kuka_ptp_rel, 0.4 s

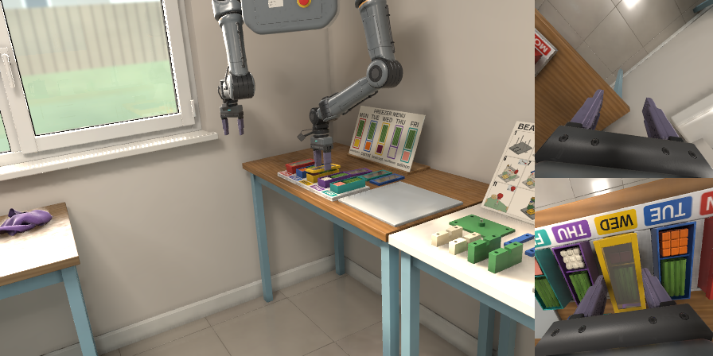R joints -21 14 -49 92 12 -71 90, 121 -61 869, -9 -2 -100, 76 65 -8, 58. L joints -19 -9 26 111 -8 -90 -29, 285 360 993, 0 0 -100, 18 98 0, 66. Torso joints 720. Base. Camera -1653 -278 1400, 92 24 -30, 22 -97 -9

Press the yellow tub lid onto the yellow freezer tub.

R: PTP_REL {A1 1.73, A2 0.33, A3 -3.31, A4 -1.69, A5 2.73, A6 0.32, A7 0.85}
R: GRIP(47.5)
